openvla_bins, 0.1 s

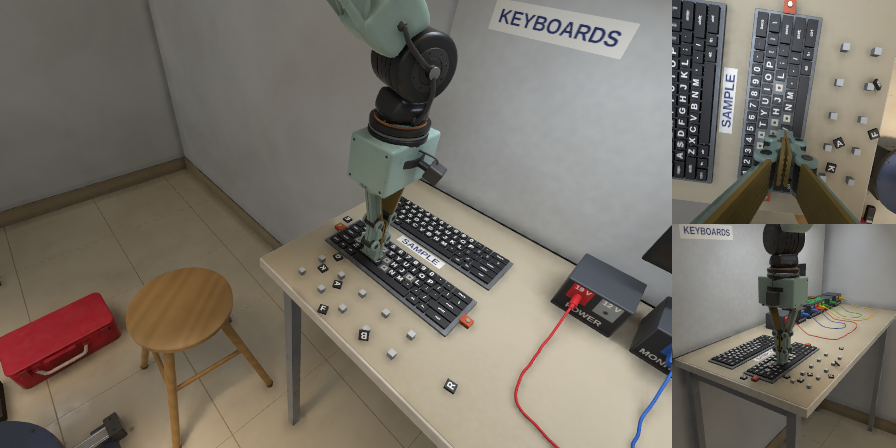R 73 45 662, -8 76 65, -73 40 -56, 0. Base. Camera 495, 8 -76 -65

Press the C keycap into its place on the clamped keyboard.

128 132 131 128 128 128 1 128 128 128
